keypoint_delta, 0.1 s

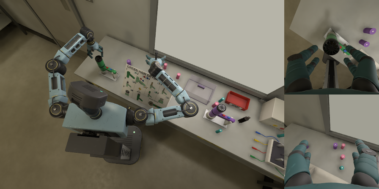R 80 876 681, 7 57 82, 100 0 -9, 112, tips 19 -66 131, 19 66 131, -19 65 131, -19 -66 131. L -390 933 778, 0 100 0, 99 0 17, 67, tips 19 42 131, 19 -41 131, -19 -42 131, -19 42 131. Base. Camera 1997, -2 91 41, 100 2 0

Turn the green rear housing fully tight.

R500500500t500501500m500500500r500500500 L500521500504501500496501498t500500500i500500500m500499500r500500500 B500500500
